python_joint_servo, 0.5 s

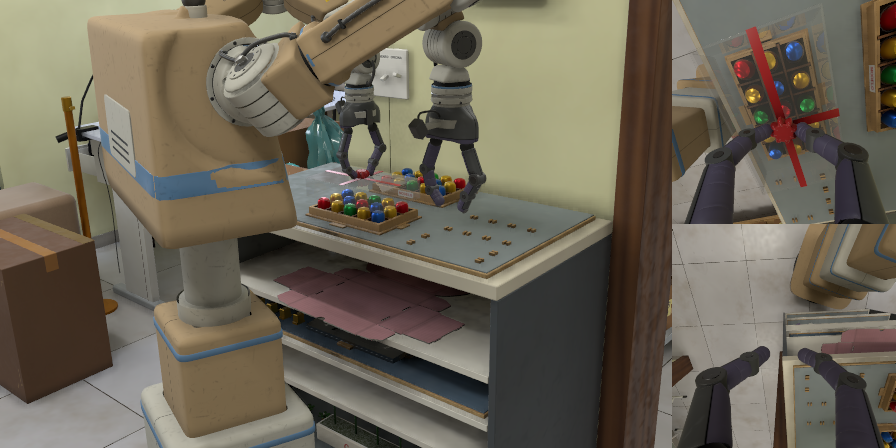R joints 131 38 -118 128 -70 24 71, 316 -260 183, 0 0 -100, -26 96 0, 30, tips 0 -24 146, 0 23 146. L joints 115 20 -121 101 -64 19 -5, 399 195 113, 0 0 -100, 99 11 0, 23, tips 0 20 146, 0 -20 146. Torso joints 552. Base. Camera -339 -1240 550, 40 86 -32, 90 -44 -4
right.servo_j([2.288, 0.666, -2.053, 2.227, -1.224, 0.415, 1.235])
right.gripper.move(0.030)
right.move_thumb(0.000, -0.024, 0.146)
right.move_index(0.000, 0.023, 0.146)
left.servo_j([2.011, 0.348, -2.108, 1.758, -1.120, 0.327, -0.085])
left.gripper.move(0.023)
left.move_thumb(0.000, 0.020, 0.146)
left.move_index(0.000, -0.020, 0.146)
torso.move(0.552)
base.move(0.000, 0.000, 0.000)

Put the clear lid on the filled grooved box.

right.move_thumb(0.000, -0.023, 0.146)
left.servo_j([1.982, 0.344, -2.117, 1.762, -1.105, 0.288, -0.084])
left.gripper.move(0.008)
left.move_thumb(0.000, 0.004, 0.140)
left.move_index(0.000, 0.003, 0.137)
